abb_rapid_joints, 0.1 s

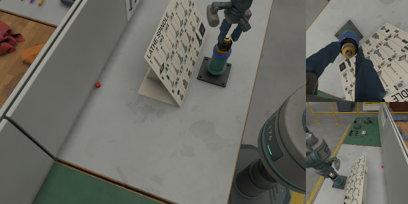R joints 58 34 115 14 29 7, 322 -404 253, 12 4 -99, 96 23 12, 44. Torso joints 344. Base. Camera 591 341 1116, 0 -46 -89, -100 -2 1
MoveAbsJ [57.6,34.3,115.1,14.1,29.4,6.6], vmax, fine, tool0;
g_MoveTo 44.3;
Set_torso [344.2];
Set_base [0.0,0.0,0.0];

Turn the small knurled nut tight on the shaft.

MoveAbsJ [57.6,34.7,114.2,13.0,33.5,-19.7], vmax, fine, tool0;
Set_base [0.1,-0.2,0.0];
